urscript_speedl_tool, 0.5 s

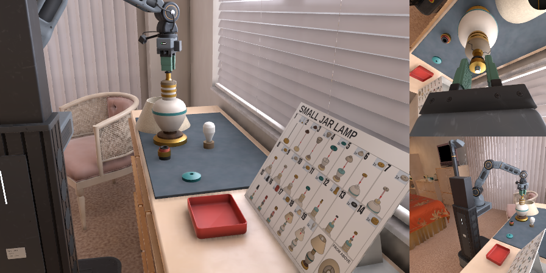R -132 200 1344, 0 100 0, 19 0 98, 29. Base. Camera 498, 0 33 94, 100 0 0

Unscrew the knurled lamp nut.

speedl(in_tool([0.000, -0.001, 0.000, -0.01, -0.01, -2.25]), a=5)
rq_move(202)
set_base([0.000, 0.000, 0.000])
